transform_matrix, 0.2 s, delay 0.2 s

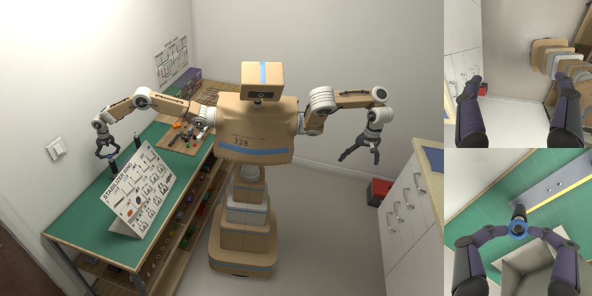R 125 -796 162, 3 -5 -100, -67 74 -5, 29, tips 0 -23 129, 0 23 131. L 223 454 384, 0 0 -100, 0 -100 0, 126, tips 0 75 146, 0 -74 147. Base. Camera 1133 -35 1164, -76 -9 -65, -13 99 1
right matrix: -0.744 -0.668 0.029 0.125 -0.668 0.742 -0.045 -0.796 0.008 -0.053 -0.999 0.162; gripper: 0.029; thumb: 0.000 -0.023 0.129; index: 0.000 0.023 0.131
left matrix: 1.000 0.000 -0.002 0.223 0.000 -1.000 0.000 0.454 -0.002 0.000 -1.000 0.384; gripper: 0.126; thumb: 0.000 0.075 0.146; index: 0.000 -0.074 0.147
base: 0.000 0.000 0.000

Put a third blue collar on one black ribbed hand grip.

right matrix: -0.744 -0.668 0.030 0.126 -0.668 0.742 -0.046 -0.796 0.008 -0.054 -0.998 0.142; gripper: 0.015; thumb: 0.000 -0.021 0.128; index: 0.000 0.017 0.128
left matrix: 1.000 0.000 -0.002 0.223 0.000 -1.000 0.000 0.455 -0.002 0.000 -1.000 0.384
